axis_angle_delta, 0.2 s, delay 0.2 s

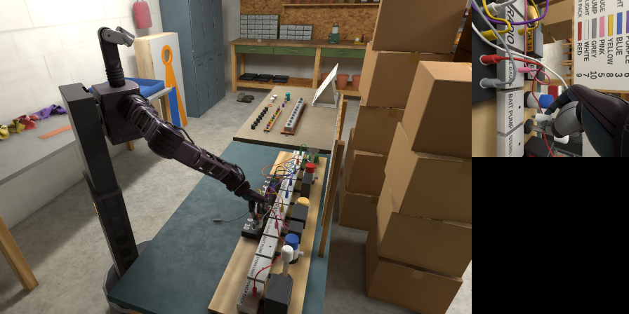R 280 -638 143, -29 -58 -76, 89 -46 0, 2, tips 13 29 104, 15 50 106, 5 38 53, -9 36 47, -18 35 43. Base. Camera -213 -1215 838, 49 72 -50, 82 -57 -2

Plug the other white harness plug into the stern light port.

position: -5.3 -7.5 -1.3; rotation: -0.87 0.44 0.21 10.0; gripper: 0.0; thumb: 0.2 1.6 -0.6; index: 0.2 -1.6 -0.7; middle: 0.0 0.0 0.0; ring: 0.0 0.0 0.0; little: 0.0 0.0 0.0
base: 0.0 0.0 0.0
